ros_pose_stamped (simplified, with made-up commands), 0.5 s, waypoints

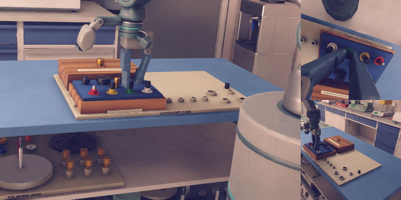R 300 440 81, 0 0 -100, -39 92 0, 15. Base. Camera -906 343 455, 94 2 -33, 5 -100 8
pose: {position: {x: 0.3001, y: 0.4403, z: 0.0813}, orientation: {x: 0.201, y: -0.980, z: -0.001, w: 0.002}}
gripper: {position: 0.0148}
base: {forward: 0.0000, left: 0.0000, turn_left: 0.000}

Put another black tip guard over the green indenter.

pose: {position: {x: 0.3004, y: 0.4406, z: 0.0802}, orientation: {x: 0.200, y: -0.980, z: -0.001, w: 0.003}}
gripper: {position: 0.0288}
